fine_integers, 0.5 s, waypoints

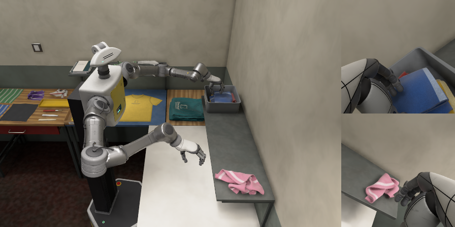R 615 -336 496, 18 0 -98, 98 1 18, 59, tips 12 13 134, 24 88 136, 6 89 135, -11 89 131. L 722 426 432, 15 2 -99, -98 -15 -16, 39, tips 14 -23 134, 25 -79 136, 7 -79 135, -11 -79 132. Base. Camera 649 -1256 1485, -13 79 -61, 99 16 0
61515,-33581,49601,21164,21369,1866,5885,1248,1329,13389,2450,8809,13561,627,8859,13516,-1141,8907,13128,72231,42612,43201,-22965,19606,-1532,3948,1402,-2293,13417,2512,-7862,13559,665,-7860,13530,-1135,-7945,13172,0,0,0

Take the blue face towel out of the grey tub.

61529,-33578,49600,21157,21360,1891,5907,1193,1319,13383,2448,8826,13562,624,8866,13513,-1138,8923,13129,72374,42614,41285,-22827,19497,-1753,3926,1374,-2319,13414,2510,-7816,13558,669,-7918,13536,-1138,-7935,13173,20,3,-3
